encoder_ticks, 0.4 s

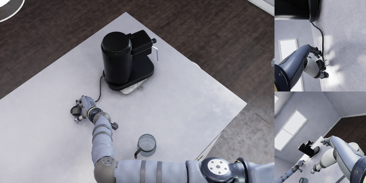R joints 28 33 -7 125 -102 59 -108, 482 -83 313, -9 99 -14, 100 8 -5, 96, tips 15 -12 123, 21 106 124, 4 106 125, -13 107 122, -28 104 102. L joints 65 89 -99 83 7 -28 42, 463 739 24, 7 76 -64, -100 8 -2, 62, tips 16 1 124, 24 -75 126, 6 -76 126, -10 -40 59, -22 -40 54. Torso joints 755. Camera -166 469 1267, 51 0 -86, 1 -100 1
2363,2426,1963,3473,892,2724,824,96,15,-12,123,21,106,124,4,106,125,-13,107,122,-28,104,102,2788,3064,926,2993,2128,1729,2530,62,16,1,124,24,-75,126,6,-76,126,-10,-40,59,-22,-40,54,755

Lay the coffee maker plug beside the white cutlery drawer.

2364,2426,1963,3473,892,2724,824,96,15,-12,123,21,106,124,4,106,125,-13,107,122,-28,104,102,2788,3064,927,2992,2129,1729,2529,96,15,13,122,23,-107,124,6,-102,125,-10,-40,64,-21,-40,58,755
